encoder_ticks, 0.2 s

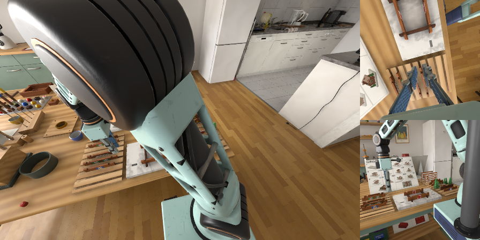R joints -63 22 -19 102 8 58 -53, 346 346 909, -1 0 -100, -100 -6 1, 20. Torso joints 250. Base. Camera -1 118 1387, 68 -15 -72, -21 -98 0
1333,2293,1832,3211,2144,2710,1444,20,250,0,0,2048

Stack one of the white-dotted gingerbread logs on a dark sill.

1337,2372,1853,3105,2160,2731,1465,20,250,0,0,2048
